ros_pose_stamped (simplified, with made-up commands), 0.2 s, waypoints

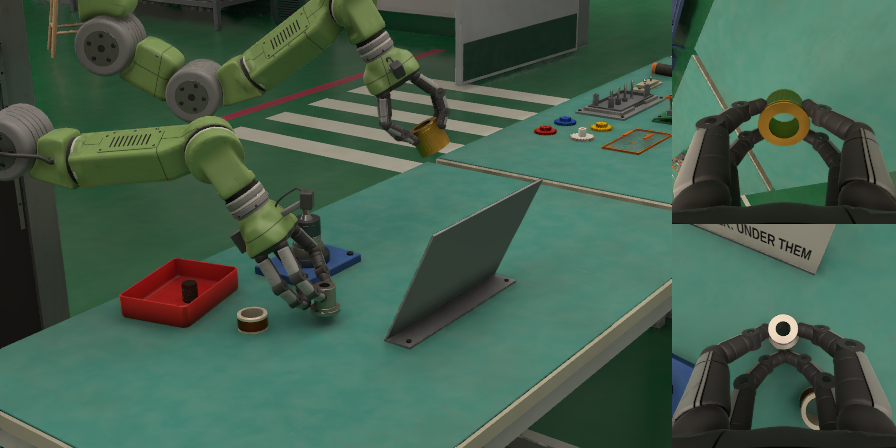R 622 44 41, 50 22 -84, 41 -91 0, 24, tips 18 -20 145, 18 19 145, -18 5 146, -18 -4 146. L 547 452 175, 44 23 -87, -56 -69 -47, 36, tips 19 26 145, 18 -26 146, -18 -26 145, -18 26 146. Base. Camera 1563 -1090 700, -58 74 -35, 79 61 -3
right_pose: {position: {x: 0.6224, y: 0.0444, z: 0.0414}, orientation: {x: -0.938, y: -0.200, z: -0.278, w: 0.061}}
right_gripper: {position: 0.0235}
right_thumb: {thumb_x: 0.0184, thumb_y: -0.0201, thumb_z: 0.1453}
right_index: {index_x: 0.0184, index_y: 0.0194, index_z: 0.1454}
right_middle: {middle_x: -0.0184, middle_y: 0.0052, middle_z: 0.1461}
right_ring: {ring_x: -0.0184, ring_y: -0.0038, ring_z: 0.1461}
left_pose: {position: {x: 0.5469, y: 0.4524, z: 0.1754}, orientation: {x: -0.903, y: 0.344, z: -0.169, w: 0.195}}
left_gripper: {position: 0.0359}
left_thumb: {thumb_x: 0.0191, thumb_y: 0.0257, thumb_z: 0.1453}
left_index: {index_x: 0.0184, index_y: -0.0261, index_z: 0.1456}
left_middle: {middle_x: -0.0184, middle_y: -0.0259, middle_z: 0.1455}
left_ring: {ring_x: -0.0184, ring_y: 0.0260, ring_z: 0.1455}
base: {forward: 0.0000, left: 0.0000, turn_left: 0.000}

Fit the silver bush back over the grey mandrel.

right_pose: {position: {x: 0.6010, y: 0.0644, z: 0.0765}, orientation: {x: -0.932, y: -0.224, z: -0.276, w: 0.067}}
right_gripper: {position: 0.0090}
right_thumb: {thumb_x: 0.0184, thumb_y: 0.0111, thumb_z: 0.1287}
right_index: {index_x: 0.0184, index_y: -0.0245, index_z: 0.1187}
right_middle: {middle_x: -0.0184, middle_y: -0.0387, middle_z: 0.1102}
right_ring: {ring_x: -0.0184, ring_y: 0.0393, ring_z: 0.1097}
left_pose: {position: {x: 0.5461, y: 0.4523, z: 0.1768}, orientation: {x: -0.903, y: 0.344, z: -0.170, w: 0.195}}
left_gripper: {position: 0.0209}
left_thumb: {thumb_x: 0.0173, thumb_y: -0.0056, thumb_z: 0.1312}
left_index: {index_x: 0.0284, index_y: 0.0189, index_z: 0.1206}
left_middle: {middle_x: -0.0084, middle_y: 0.0191, middle_z: 0.1195}
left_ring: {ring_x: -0.0084, ring_y: -0.0190, ring_z: 0.1196}
base: {forward: -0.0001, left: 0.0000, turn_left: 0.000}
